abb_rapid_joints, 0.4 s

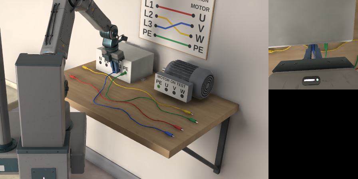R joints 8 39 -24 99 18 32 7, 579 -267 57, 18 -18 -97, -72 -69 0, 11. Torso joints 509. Base. Camera -1280 -162 863, 89 -10 -44, -8 -100 5
MoveAbsJ [8.0,38.6,-23.9,98.6,18.1,32.2,6.8], vmax, fine, tool0;
g_MoveTo 10.9;
Set_torso [509.4];
Set_base [0.0,0.0,0.0];

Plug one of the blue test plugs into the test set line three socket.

MoveAbsJ [9.1,40.0,-23.6,96.1,18.3,32.7,6.4], vmax, fine, tool0;
g_MoveTo 0.0;
Set_base [-0.1,0.0,0.0];
